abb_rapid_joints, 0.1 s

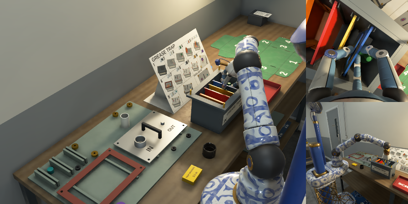R joints 45 52 -29 62 43 69 10, 444 -496 143, 31 5 -95, 3 -100 -5, 19, tips 0 -18 147, 15 9 146, -15 9 147. Torso joints 578. Base. Camera -133 813 1057, 50 -64 -59, -79 -61 -1
MoveAbsJ [44.7,52.5,-28.7,62.3,43.4,68.8,10.4], vmax, fine, tool0;
g_MoveTo 18.6;
Set_thumb [0.0,-17.8,146.9];
Set_index [14.7,8.8,146.2];
Set_middle [-14.6,8.6,146.5];
Set_torso [577.7];
Set_base [0.0,0.0,0.0];

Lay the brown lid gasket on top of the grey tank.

MoveAbsJ [44.7,52.1,-28.8,61.9,43.2,69.5,10.8], vmax, fine, tool0;
g_MoveTo 19.0;
Set_thumb [0.0,-17.9,146.9];
Set_index [15.2,8.4,146.1];
Set_middle [-14.3,8.9,146.8];
Set_base [0.0,0.1,0.0];
